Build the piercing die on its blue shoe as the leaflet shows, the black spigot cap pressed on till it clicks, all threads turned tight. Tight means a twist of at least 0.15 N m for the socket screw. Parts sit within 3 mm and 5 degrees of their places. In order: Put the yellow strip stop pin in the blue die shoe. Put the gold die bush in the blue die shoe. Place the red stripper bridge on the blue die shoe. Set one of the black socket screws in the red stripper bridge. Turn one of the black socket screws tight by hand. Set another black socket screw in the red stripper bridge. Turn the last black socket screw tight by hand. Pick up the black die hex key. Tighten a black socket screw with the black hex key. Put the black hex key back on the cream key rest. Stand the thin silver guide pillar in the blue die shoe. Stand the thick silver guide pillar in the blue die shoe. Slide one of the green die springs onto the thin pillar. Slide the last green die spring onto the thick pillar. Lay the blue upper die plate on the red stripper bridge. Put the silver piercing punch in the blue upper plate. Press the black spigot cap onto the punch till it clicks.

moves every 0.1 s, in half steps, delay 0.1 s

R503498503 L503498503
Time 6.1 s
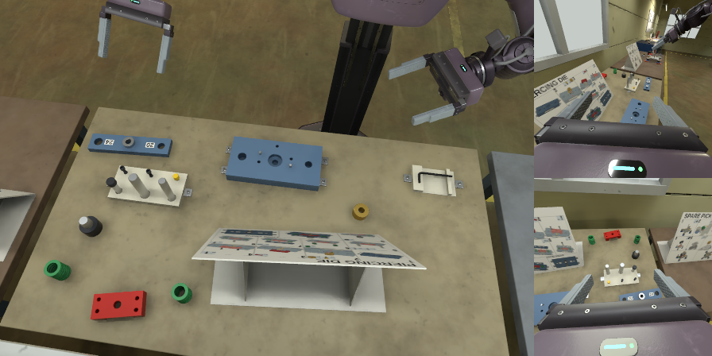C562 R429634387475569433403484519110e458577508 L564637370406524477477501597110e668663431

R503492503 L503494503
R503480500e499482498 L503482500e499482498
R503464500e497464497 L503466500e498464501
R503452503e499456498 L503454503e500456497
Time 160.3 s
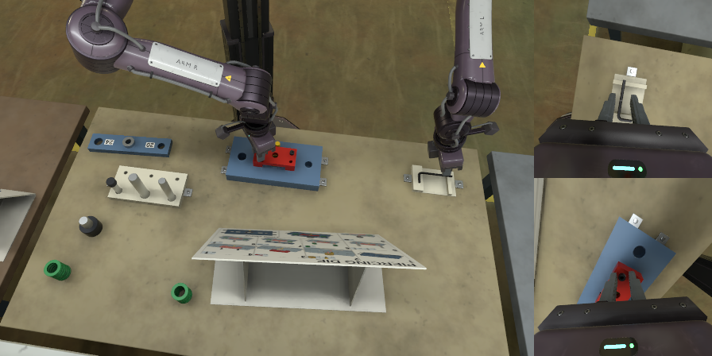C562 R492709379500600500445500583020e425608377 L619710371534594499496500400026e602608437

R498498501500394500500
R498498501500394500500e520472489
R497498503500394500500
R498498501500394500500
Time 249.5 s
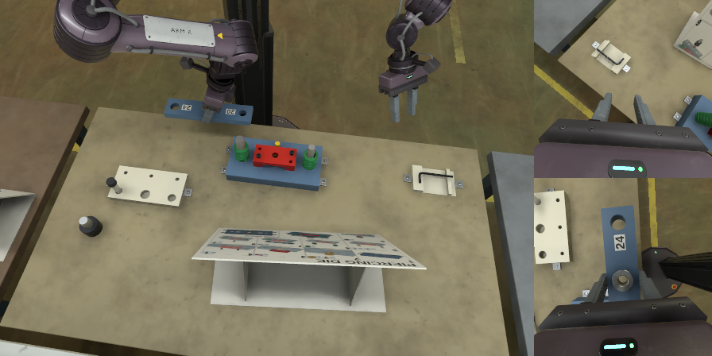C562 R459698407466594504511500599054e425599375 L588689397522586455410500455040e621588475

R577476494e595448490
R576476492e591450498
R575478491499502498500e586450504
R575478488e576452510
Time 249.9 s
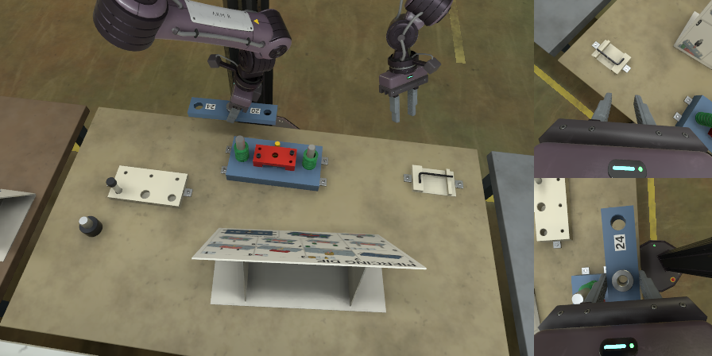C562 R476695406466594504511500599054e446589372 L588689397522586455410500455040e621587475

R574476486e563466511
R573476485e560468516
R570476484500500500500e559476519 Le499500493
R564478484e548482518
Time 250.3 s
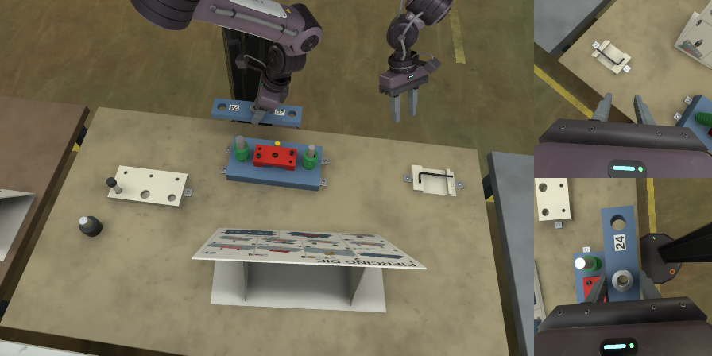C562 R492692402466594504511500599054e462582375 L588689397522586455410500455040e621587475

R557480487e538488515
R545480492499502498500e529492513
R533480496e522494511
R516484500e514496507
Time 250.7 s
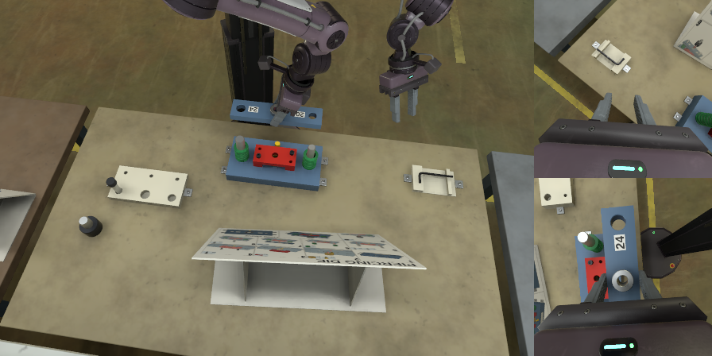C562 R504690400466594504512500599054e471580379 L588689397522586455410500455040e621588475

R503488500e508500504 Le499498493
Re504494502
hold
hold
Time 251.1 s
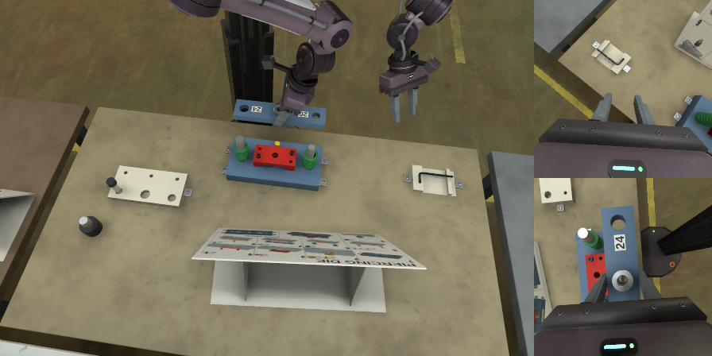C562 R506689399467594504512500599054e472580379 L588689397522586455410500455040e621587474

hold
hold
R497488503
hold
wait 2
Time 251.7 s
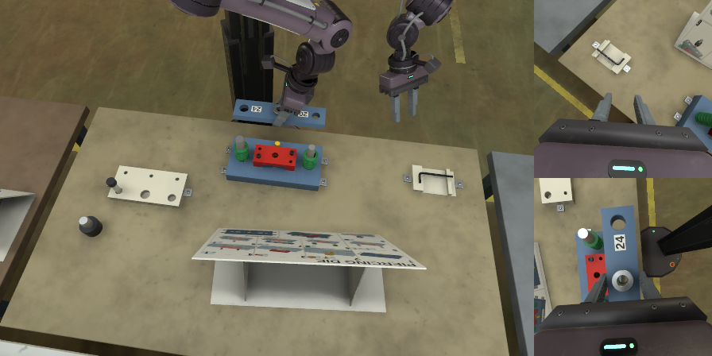C562 R505689399466594504512500599054e472580379 L588689397522586455410500455040e621587474

R497490487
R494492471
R491494458
R492494452
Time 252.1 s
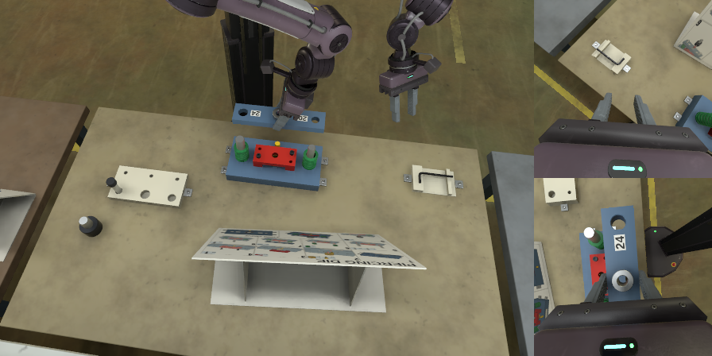C562 R505690395466594504512500599054e471580379 L588689397522586455410500455040e621587474

R492492449
R492492452
R494492461
R496492470
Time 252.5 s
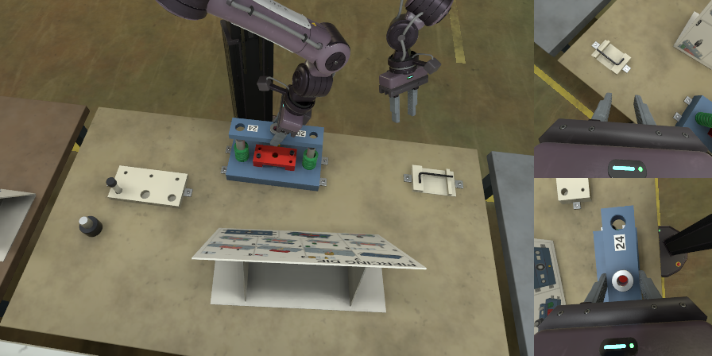C562 R503691384466594504512500599054e469579378 L588689397522586455410500455040e621587474

R496494485
R497496497501500502500
R500496503
R500496503
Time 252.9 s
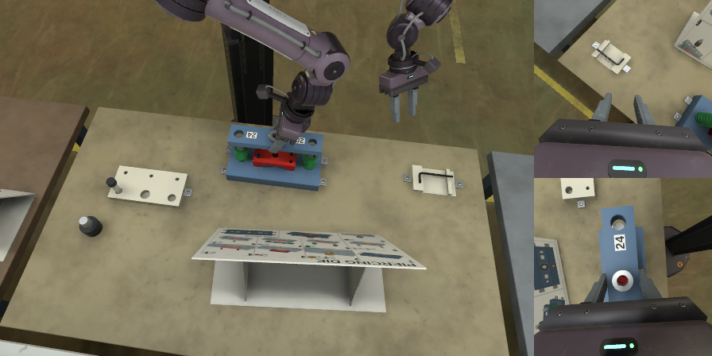C562 R503692380466594505512499599054e468580378 L588689397522586455410500455040e621587475

R498500504
R497506503
R497510503
R498512501
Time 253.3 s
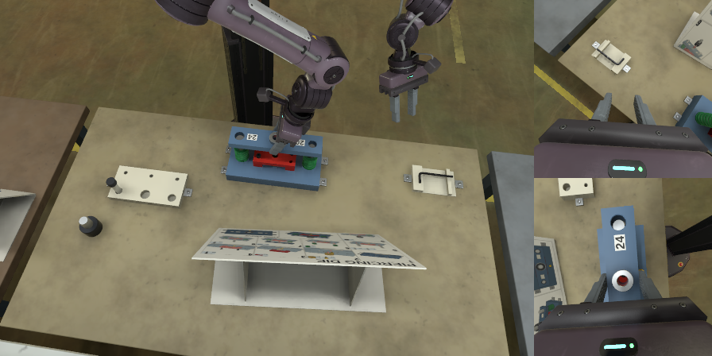C562 R503695381466594505512499599054e469582378 L588689397522586455410500455040e621587475

R498514501e515508506
R500514503
R500512503
R498510504
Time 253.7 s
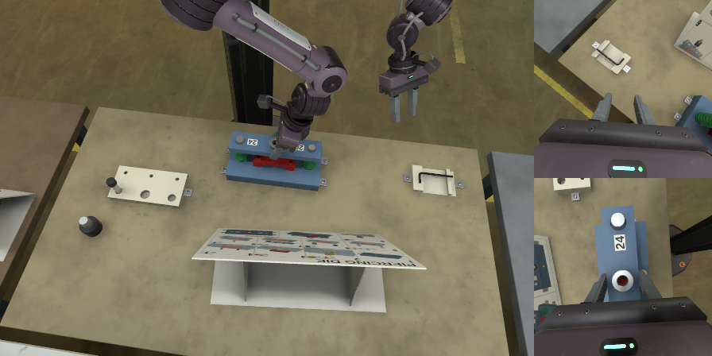C562 R503701381466594505512499599054e471585379 L588689397522586455410500455040e621587475

R497502503
hold
R498490501
hold
R497500503500500500526
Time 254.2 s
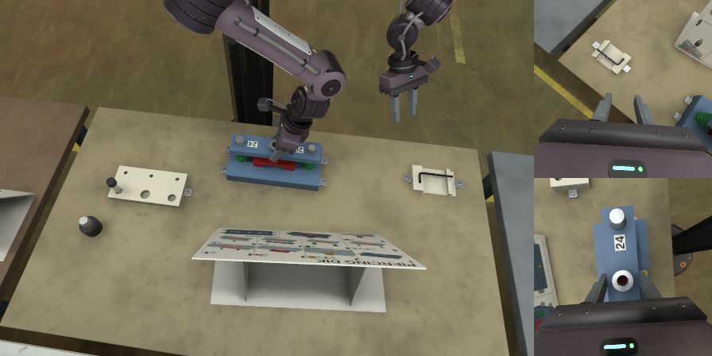C562 R503703381466594505512499599054e472587379 L588689397522586455410500455040e621587475

hold
hold
hold
hold
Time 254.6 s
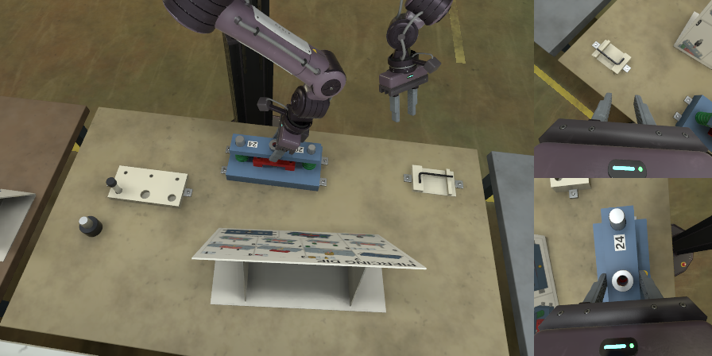C562 R503703381466594504512500599064e472587379 L588689397522586455410500455040e621587474

hold
hold
hold
R506474501
R512452498500498500500
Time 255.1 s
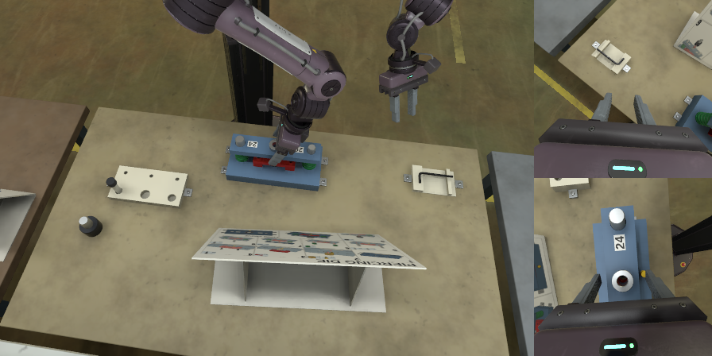C562 R503703381466594505512499599080e472587379 L588689397522586455410500455040e621587474

R507448496500488500500
R492456496500476503474
R464464491500468503500
R437470487500466503500e468458490
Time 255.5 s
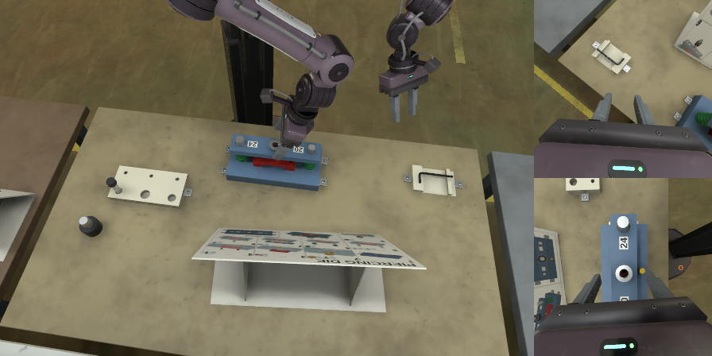C562 R504693380465594501503500600080e472580379 L588689397522586455410500455040e621587474

R415478484500468503500e457454489
R402484484500470503500
R398488483500472503500
R396492484500476503500e422486484
